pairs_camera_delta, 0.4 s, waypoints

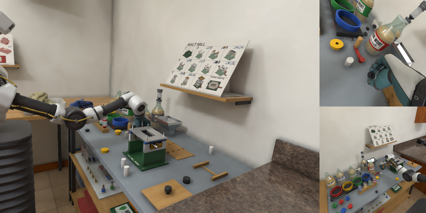R -120 158 1185, -8 97 21, 25 -19 95, 20, tips 15 29 124, 21 64 126, 4 64 125, -12 59 122, -27 60 109. Base. Camera 471, 8 -97 -22

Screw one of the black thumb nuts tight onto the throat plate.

position x=+47 y=-81 z=-95 rotation rx=-0.5 ry=+6.6 rz=+2.0 grip=-14 thumb thumb_x=+1 thumb_y=+10 thumb_z=-3 index index_x=+0 index_y=-7 index_z=-2 middle middle_x=+0 middle_y=-3 middle_z=-1 ring ring_x=+0 ring_y=+1 ring_z=+0 little little_x=+0 little_y=+0 little_z=+0 | base forward=+0 left=+0 turn_left=+0.0
